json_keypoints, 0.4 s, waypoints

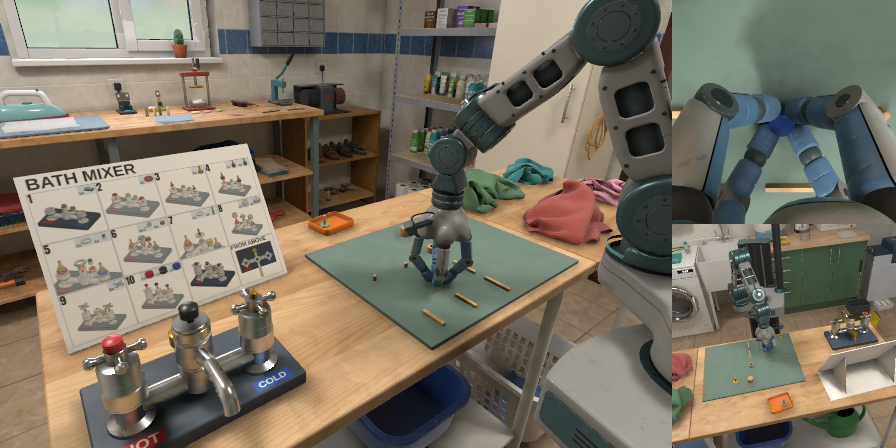R 486 102 31, 0 0 -100, 85 -53 0, 15, tips 0 -17 157, 15 0 156, 0 17 157, -20 0 157. Base. Camera -105 592 478, 84 -36 -41, -39 -92 2
{"arm": {"points": [485.7, 102.5, 150.9, 470.6, 111.7, 30.9, 500.4, 93.2, 30.9], "thumb": [0.0, -17.2, 156.5], "index": [14.6, 0.0, 156.2], "middle": [0.0, 16.8, 156.8], "ring": [-19.6, 0.0, 156.6]}, "base": [0.0, 0.0, 0.000]}

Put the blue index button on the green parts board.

{"arm": {"points": [484.8, 102.6, 147.7, 476.5, 108.0, 27.7, 493.6, 97.4, 27.8], "thumb": [0.0, -7.2, 151.5], "index": [-0.4, 0.0, 148.2], "middle": [0.0, -0.2, 147.8], "ring": [-3.6, 0.0, 148.6]}}
